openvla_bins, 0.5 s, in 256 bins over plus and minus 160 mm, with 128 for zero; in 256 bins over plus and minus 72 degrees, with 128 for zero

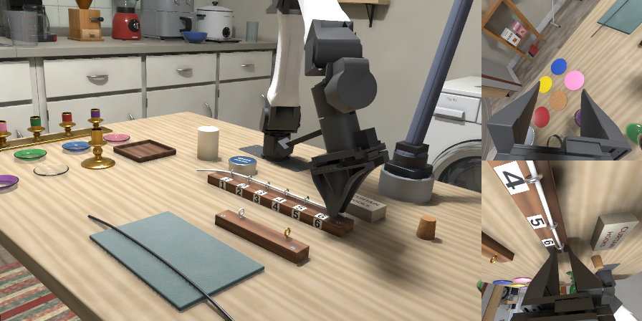R 153 76 731, 25 97 2, 68 -19 71, 21. L 258 41 400, -74 66 -13, 6 26 96, 75. Camera 326, 5 -95 -31

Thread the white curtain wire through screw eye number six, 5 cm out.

128 128 128 128 128 128 0 128 128 128 128 128 128 255
